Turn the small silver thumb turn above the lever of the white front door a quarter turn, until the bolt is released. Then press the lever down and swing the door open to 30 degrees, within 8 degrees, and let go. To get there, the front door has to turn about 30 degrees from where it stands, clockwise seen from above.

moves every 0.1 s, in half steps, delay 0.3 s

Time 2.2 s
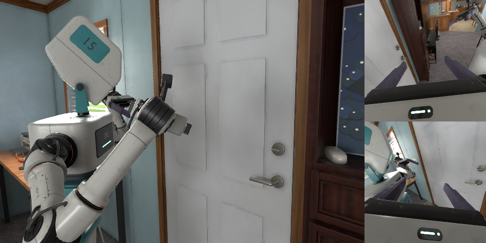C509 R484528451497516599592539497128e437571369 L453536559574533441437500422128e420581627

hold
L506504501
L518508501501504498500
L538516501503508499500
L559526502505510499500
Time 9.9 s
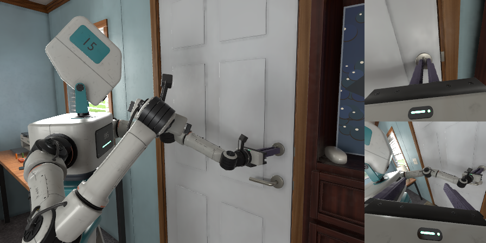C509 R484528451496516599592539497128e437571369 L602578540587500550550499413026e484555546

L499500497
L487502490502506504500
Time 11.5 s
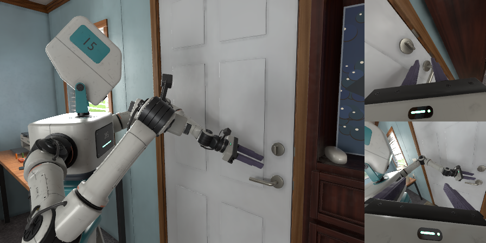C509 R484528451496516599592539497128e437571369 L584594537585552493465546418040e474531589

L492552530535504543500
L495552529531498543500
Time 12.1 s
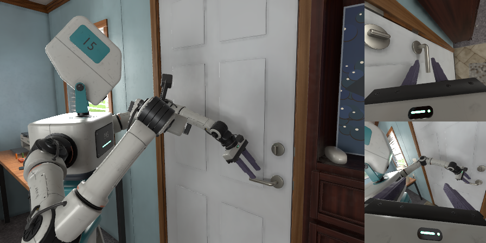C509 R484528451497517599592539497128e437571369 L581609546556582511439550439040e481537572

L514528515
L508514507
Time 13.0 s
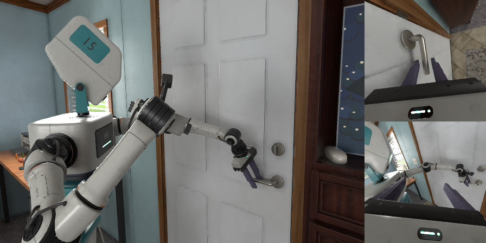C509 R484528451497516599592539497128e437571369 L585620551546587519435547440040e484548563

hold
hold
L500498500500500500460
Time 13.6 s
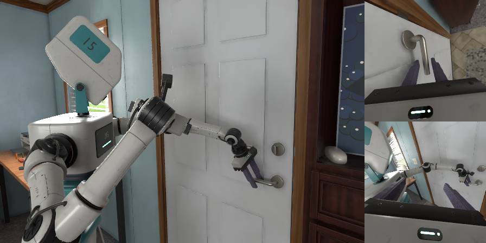C509 R484528451496516599592539497128e437571369 L585620551546587519435547440040e484548562

hold
hold
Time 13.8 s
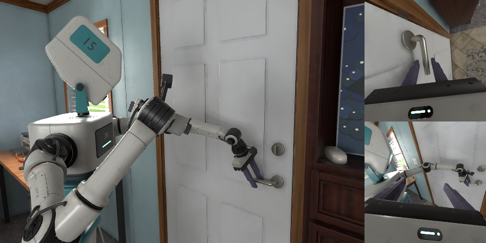C509 R484528451496516599592539497128e437571369 L585620551546587519435547440030e484548562

L500500500499500497500
L501506498495498493500
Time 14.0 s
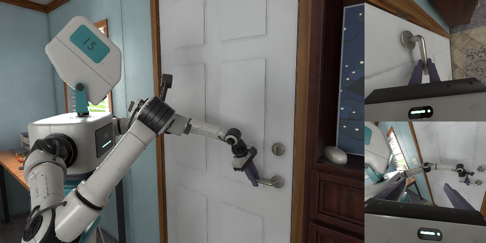C509 R484528451496516599592539497128e437571369 L585620551546587519435547440018e484548562

L502516497486496488500
L506528494478494483500
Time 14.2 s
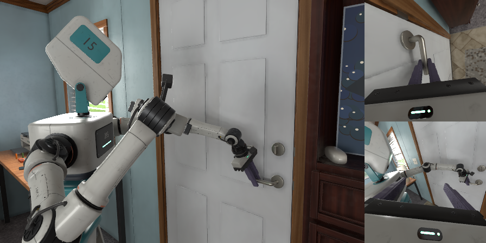C509 R484528451496516599592539497128e437571369 L585620551546587519435547440018e484548563

L508534491473490480500
L510538487473488480500
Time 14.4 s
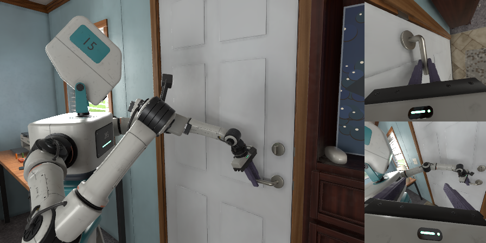C509 R484528451496516599592539497128e437571369 L585621550549586517437547438018e484547567

L513540485472488481500
L515540481469488482500
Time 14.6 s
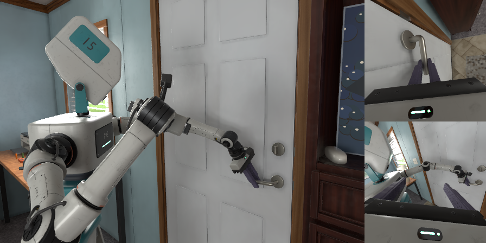C509 R484528451497516599592539497128e437571369 L586623550555583509442547433018e482547574

Re502500501 L516536479471488483500e495540516
L516530479475490488500
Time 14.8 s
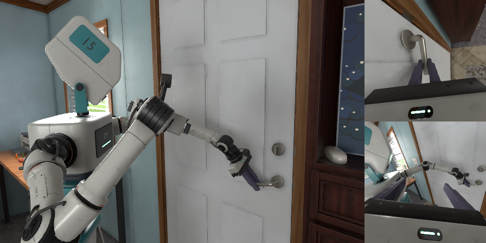C509 R484528451497517599592539497128e437571369 L587626549562578502447544427018e481548578

L512524479480492491500
L500516479
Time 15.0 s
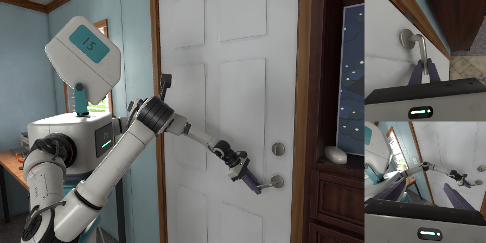C509 R484528451497517599592539497128e437571369 L588630547568573495452539421018e480552581

L484512472495498501500
L459510455495504504500
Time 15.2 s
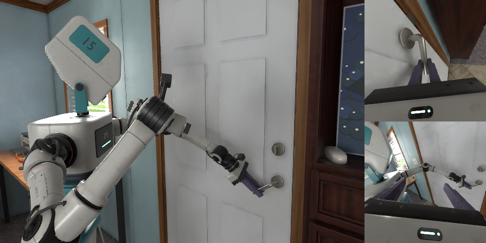C509 R484528451497517599592539497128e437571369 L590632546572569491456535418018e480555583

L436510443499508509500
L419504440508510514500
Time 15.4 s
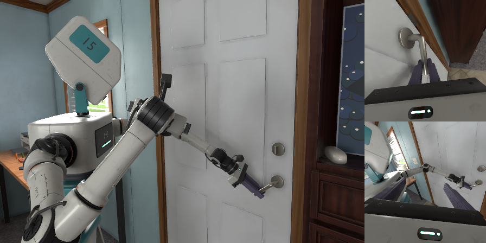C509 R484528451497517599592539497128e437571369 L589632545574567490457535417018e480554584

L414500448517508519500e500456496
L422496460524506523500
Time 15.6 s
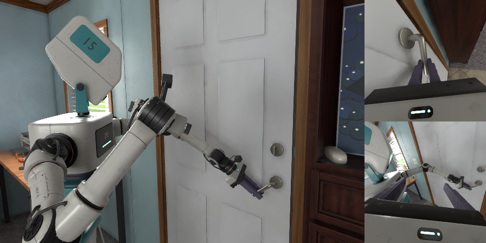C509 R484528451496516599592539497128e437571369 L583632540572568487452535419018e478553587

L431492472527506525500
L438490480528506523500
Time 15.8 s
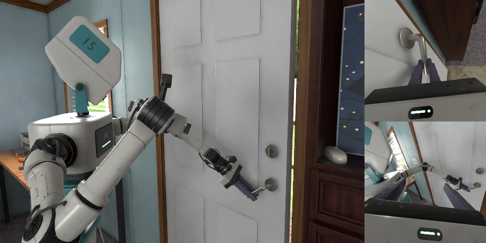C509 R484528451496516599592539497128e437571369 L575631536569571487448537423018e478548587

L441488482531504522500
L440486484532504521500
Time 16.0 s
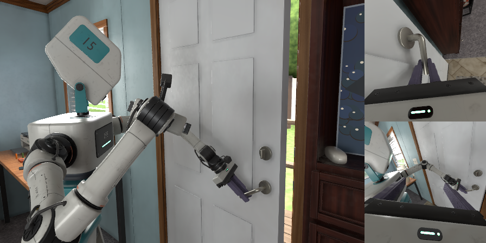C509 R484528451496516599592539497128e437571369 L567630532562578492442540429018e478542585

L440486484532502521500
L440486484535502520500
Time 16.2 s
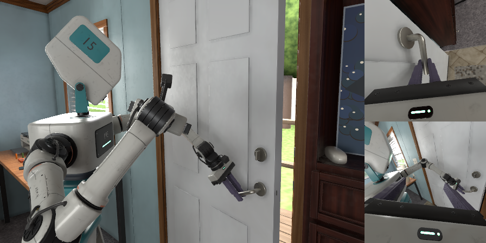C509 R484528451496516599592539497128e437571369 L560628531556583499436542436018e479538581

L438486483536502518500
L432486482536502518500e505474427
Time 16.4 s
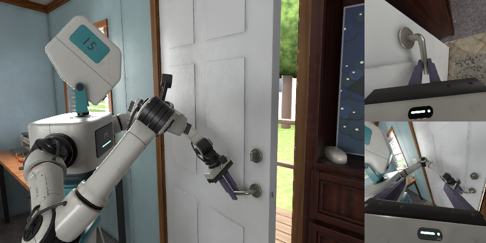C509 R484528451496516599592539497128e437571369 L554625529550586508431545444018e480534577

L425488478535502515500
L414492474531502511500
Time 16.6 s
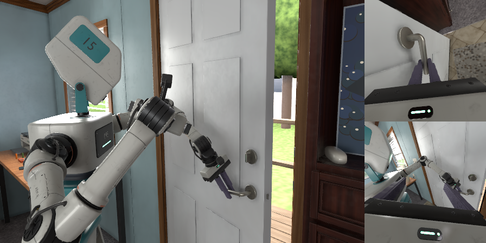C509 R484528451496516599592539497128e437571369 L548623527544588518426547452018e480531571

L408494472527502506500
L402494474523504504500
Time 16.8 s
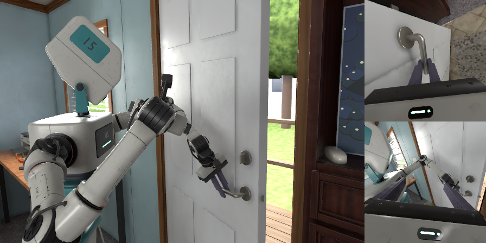C509 R484528451496517599592539497128e437571369 L541620525540587528423548459018e481528563

L406494476521504503500
L411494481520504502500
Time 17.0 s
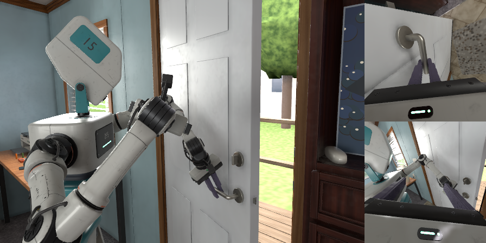C509 R484528451496516599592539497128e437571369 L529620521538584538421551466018e480527557

L423494486518504501500
L436496491513502501500
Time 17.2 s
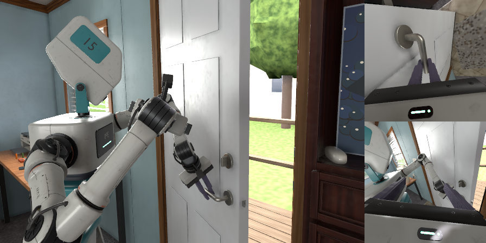C509 R484528451496516599592539497128e437571369 L521620519539582542420552470018e480525552

L450496494512502500500
L469496498
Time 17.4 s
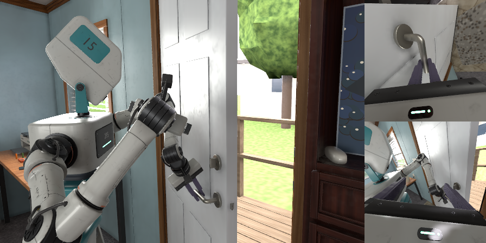C509 R484528451496516599592539497128e437571369 L511620517539580545420554475018e479524547

L484496500506500501500
L496496502
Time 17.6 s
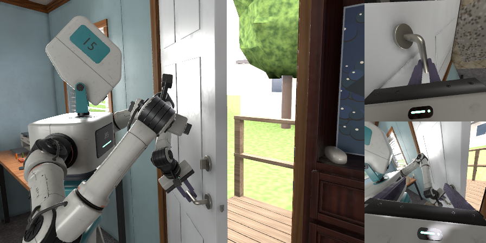C509 R484528451496516599592539497128e437571369 L505620515540578548419555478018e478524544

L501496503504498500500
hold
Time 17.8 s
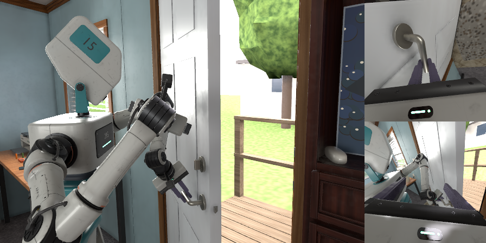C509 R484528451496516599592539497128e437571369 L501620515541577548419555480018e478524543

hold
L502496504504498500524
